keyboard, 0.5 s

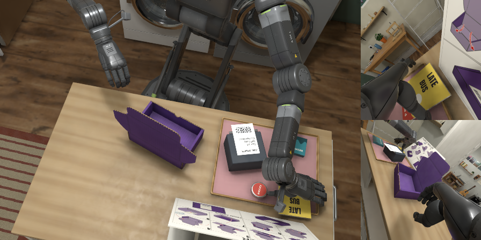R -149 1027 724, 13 97 -23, 47 -26 -84, 30, tips 15 24 124, 21 69 125, 4 69 125, -12 70 122, -28 72 109. L 434 1147 343, 4 100 2, -98 4 18, 96, tips 15 36 106, 21 -130 107, 4 -131 108, -13 -131 104, -31 -125 83. Base. Camera 1988, 4 87 48, 100 -5 0

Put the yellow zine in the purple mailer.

L> a2 r1 w3 q2 thumb -1 -2 2 index 0 2 3 middle 0 3 2 ring 0 4 3 little 1 2 3
